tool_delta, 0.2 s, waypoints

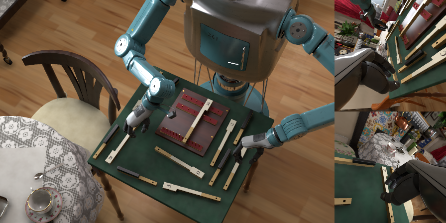R -170 1517 764, -4 100 -9, -92 -7 -40, 22, tips 15 28 124, 21 66 126, 4 65 126. L 210 1491 635, -19 91 -36, 97 13 -19, 21, tips 15 -29 124, 21 -65 125, 4 -65 125. Base. Camera 2406, -4 87 49, 100 4 0

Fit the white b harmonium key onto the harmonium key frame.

R492512501499501525501t500500500m500500500 L500500500500500500501t500501500i500500500m500500500 B500500500
